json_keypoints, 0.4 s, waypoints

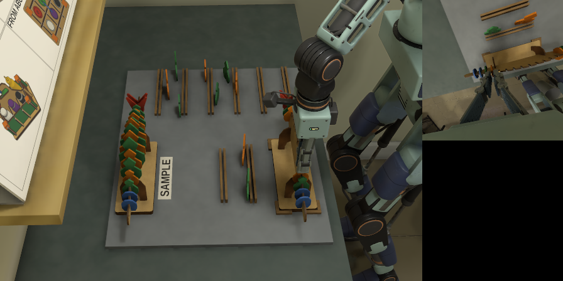R 398 331 157, -1 -1 -100, -9 -100 1, 8. Base. Camera 672 1150 1097, -6 -69 -72, -99 10 -1
{"arm": {"points": [398.8, 332.5, 276.5, 399.3, 344.8, 156.3, 396.8, 316.9, 156.7]}, "base": [0.0, 0.0, 0.000]}

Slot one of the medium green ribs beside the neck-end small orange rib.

{"arm": {"points": [435.7, 183.1, 292.4, 441.8, 194.9, 172.3, 428.3, 169.3, 172.6]}}
